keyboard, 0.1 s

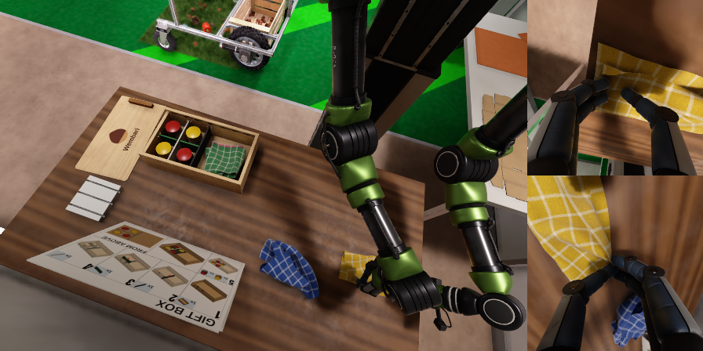R 351 753 5, -8 98 -20, -37 -22 -90, 0, tips 0 -4 145, 12 3 147, -12 3 146. L 521 794 -5, 8 98 19, -99 7 8, 16, tips 0 17 146, 12 -17 147, -12 -16 147. Base. Camera 813, 6 91 41, 100 -7 0

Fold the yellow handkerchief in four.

L> x9 thumb 0 -3 0 index 0 2 -1 middle 0 2 0
